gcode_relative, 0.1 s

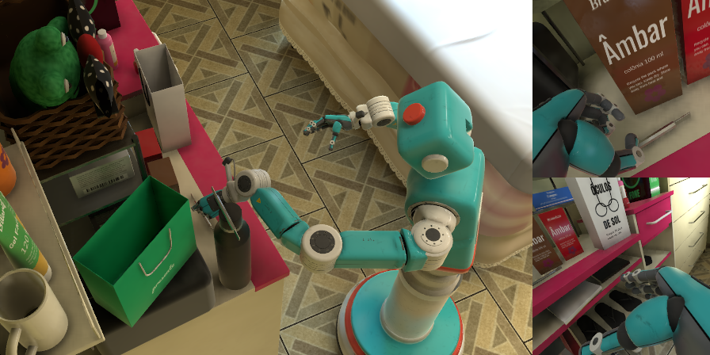R 359 -112 811, 37 86 -36, 91 -41 -3, 63, tips 10 -8 81, 14 69 82, 3 70 83, -8 70 80, -19 69 68. L 564 140 803, 38 -26 -89, -65 -76 -5, 8, tips 11 -18 72, 11 -44 73, 4 -29 49, -6 -26 43, -14 -26 39. Camera 223 835 2095, 15 -52 -84, -96 -29 1

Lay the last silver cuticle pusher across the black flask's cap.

T2 G91 G1 X2.1 Y0.1 Z-9.2 A0.1 B1.0 C-0.7 S12.0
